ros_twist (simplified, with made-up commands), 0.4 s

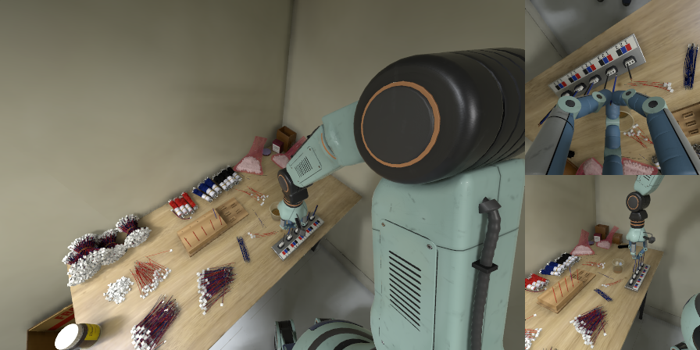R 360 88 159, -4 -6 -100, 38 92 -7, 0, tips 0 -9 147, 6 3 145, -5 3 145. Base. Camera 49 206 796, 65 -3 -76, -5 -100 0

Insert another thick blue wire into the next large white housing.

twist: {linear: {x: 0.010, y: -0.013, z: -0.015}, angular: {x: -0.16, y: -0.02, z: -0.01}}
gripper: {position: 0.000}
thumb: {thumb_x: 0.000, thumb_y: 0.000, thumb_z: 0.000}
index: {index_x: 0.000, index_y: 0.000, index_z: 0.000}
middle: {middle_x: 0.000, middle_y: 0.000, middle_z: 0.000}
cmd_vel: {linear: {x: 0.000, y: 0.000}, angular: {z: 0.000}}
